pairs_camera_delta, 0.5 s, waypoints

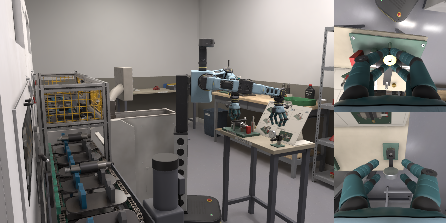R 777 86 2026, 4 98 19, 40 16 -90, 46, tips 19 -31 131, 19 31 131, -19 31 131, -19 -31 131. L 555 56 2389, 1 98 18, -49 -15 86, 0, tips 19 7 130, 19 -10 130, -19 -9 130, -19 8 130. Base. Camera 568, -1 -98 -18

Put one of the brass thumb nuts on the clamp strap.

R: position x=+0 y=+0 z=+0 thumb thumb_x=+0 thumb_y=+0 thumb_z=+0 index index_x=+0 index_y=+0 index_z=+0 middle middle_x=+0 middle_y=+0 middle_z=+0 ring ring_x=+0 ring_y=+0 ring_z=+0 | L: position x=+0 y=+0 z=+0 rotation rx=-0.2 ry=-42.6 rz=-7.5 grip=+18 thumb thumb_x=-1 thumb_y=+11 thumb_z=+2 index index_x=+0 index_y=-8 index_z=+2 middle middle_x=+0 middle_y=-9 middle_z=+1 ring ring_x=+0 ring_y=+9 ring_z=+1 | base forward=+0 left=+0 turn_left=+0.0
